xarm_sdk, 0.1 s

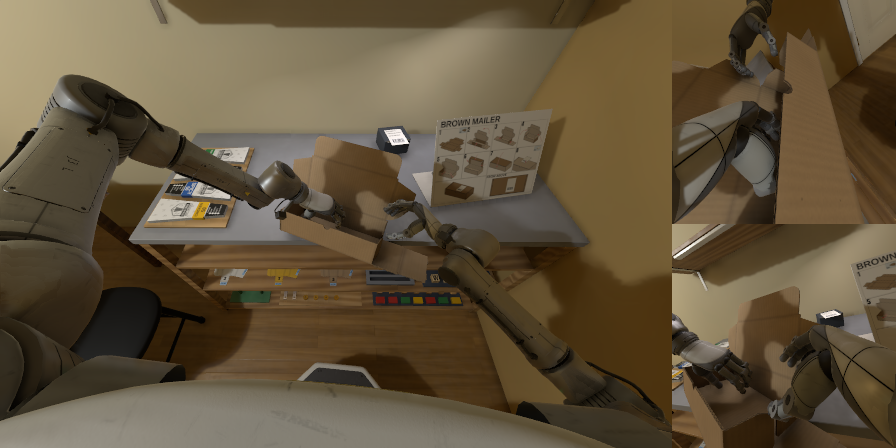R 564 -114 941, 12 81 -58, 98 0 20, 64, tips 12 11 134, 25 91 135, 6 91 135, -12 91 131. L 599 91 865, 12 1 -99, -10 99 0, 80, tips 11 -3 134, 25 -98 136, 6 -99 136, -12 -99 131. Base. Head 5 53. Camera 129 6 1491, 60 5 -80, 9 -100 0
right.set_servo_cartesian([563.7, -113.9, 940.9, 161.0, -52.5, 105.3])
right.set_gripper_position(528)
right.move_thumb(12.0, 10.5, 134.0)
right.move_index(24.9, 91.0, 135.3)
right.move_middle(6.4, 91.4, 135.1)
right.move_ring(-11.8, 91.2, 131.0)
left.set_servo_cartesian([599.0, 90.7, 865.2, 179.9, 6.9, -174.1])
left.set_gripper_position(652)
left.move_thumb(10.7, -2.8, 134.3)
left.move_index(25.2, -98.0, 135.6)
left.move_middle(6.4, -99.0, 135.8)
left.move_ring(-11.7, -99.2, 131.4)
base.move(0.0, 0.0, 0.0)
head.move(5.1, 52.7)

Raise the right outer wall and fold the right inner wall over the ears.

right.set_servo_cartesian([558.0, -129.4, 936.9, 167.4, -57.3, 93.5])
right.set_gripper_position(526)
right.move_thumb(12.4, 11.0, 134.0)
right.move_index(24.9, 90.2, 135.1)
right.move_middle(6.4, 91.2, 135.1)
right.move_ring(-11.8, 91.3, 131.0)
left.set_servo_cartesian([599.2, 90.9, 865.1, 179.9, 6.9, -174.1])
left.move_thumb(11.2, -2.8, 134.4)
left.move_index(25.2, -97.7, 135.5)
left.move_middle(6.4, -99.2, 135.8)
left.move_ring(-11.6, -99.8, 131.4)
head.move(5.2, 52.7)
